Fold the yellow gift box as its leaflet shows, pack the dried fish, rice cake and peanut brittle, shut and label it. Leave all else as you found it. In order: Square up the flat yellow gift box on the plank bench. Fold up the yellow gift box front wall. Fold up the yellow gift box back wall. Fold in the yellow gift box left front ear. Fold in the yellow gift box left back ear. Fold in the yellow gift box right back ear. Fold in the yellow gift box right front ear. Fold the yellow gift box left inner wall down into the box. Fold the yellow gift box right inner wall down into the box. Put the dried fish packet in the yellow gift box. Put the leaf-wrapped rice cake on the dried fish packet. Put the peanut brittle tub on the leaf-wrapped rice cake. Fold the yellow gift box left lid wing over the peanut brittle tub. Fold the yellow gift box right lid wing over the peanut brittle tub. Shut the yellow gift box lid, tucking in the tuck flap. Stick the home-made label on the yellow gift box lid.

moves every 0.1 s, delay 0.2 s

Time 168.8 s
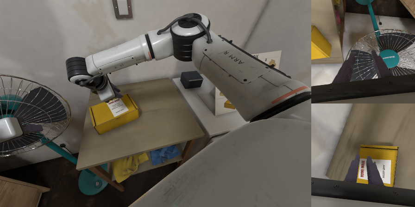C546 R457595359509582557547547425032e521523328 L391590302467577555414500449050e380514201 E467546

R556479483
R552480484e545484501
R532488490
R512496497
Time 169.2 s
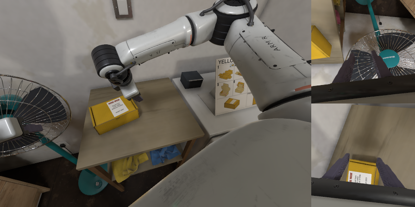C546 R481586352508581558547548426080e544515332 L391590302467577555414500449050e380514201 E467546

hold
hold
hold
hold
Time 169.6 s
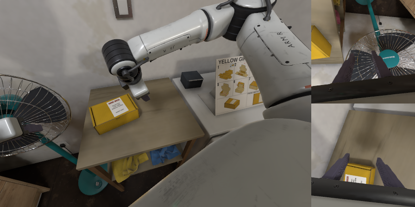C546 R487584351509582557546548425080e552512332 L391590302467577555414500449050e381514201 E467546

hold
hold
hold
hold
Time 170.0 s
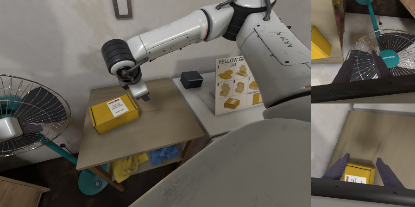C546 R486584351509582557546547425080e551512332 L391590302467577555414500449050e380514201 E467546

hold
hold
hold
hold
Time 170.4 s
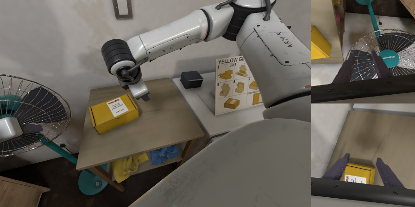C546 R486584351509582557546547425080e551512332 L391590302467577555414500449050e380514201 E467546

done
